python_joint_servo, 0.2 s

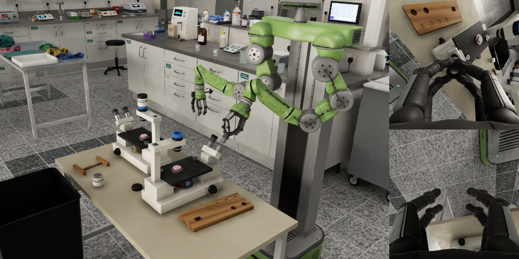R joints 75 -26 79 54 129 136 -25, 178 -572 160, 0 0 -100, 20 98 0, 50, tips 19 -33 147, 18 33 146, -18 33 146, -18 -33 146. L joints -53 -33 67 90 108 119 -28, 423 -46 268, 64 1 -77, 67 -50 55, 2, tips 20 8 145, 18 -10 146, -18 -12 146, -18 12 146. Torso joints 716. Base. Camera 1575 1134 976, -57 -72 -39, -79 62 2
right.servo_j([1.316, -0.452, 1.382, 0.934, 2.254, 2.370, -0.435])
right.gripper.move(0.050)
right.move_thumb(0.019, -0.033, 0.147)
right.move_index(0.018, 0.033, 0.146)
right.move_middle(-0.018, 0.033, 0.146)
right.move_ring(-0.018, -0.033, 0.146)
left.servo_j([-0.929, -0.584, 1.172, 1.574, 1.892, 2.078, -0.497])
left.gripper.move(0.002)
left.move_thumb(0.020, 0.008, 0.145)
left.move_index(0.018, -0.010, 0.146)
left.move_middle(-0.018, -0.012, 0.146)
left.move_ring(-0.018, 0.012, 0.146)
torso.move(0.716)
base.move(0.000, 0.000, 0.000)

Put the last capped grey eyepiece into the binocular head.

right.servo_j([1.315, -0.454, 1.383, 0.935, 2.254, 2.370, -0.435])
left.servo_j([-0.898, -0.583, 1.153, 1.589, 1.948, 2.048, -0.502])
left.gripper.move(0.000)
left.move_thumb(0.019, 0.002, 0.142)
left.move_index(0.018, 0.002, 0.140)
left.move_middle(-0.018, 0.000, 0.141)
left.move_ring(-0.018, -0.002, 0.140)
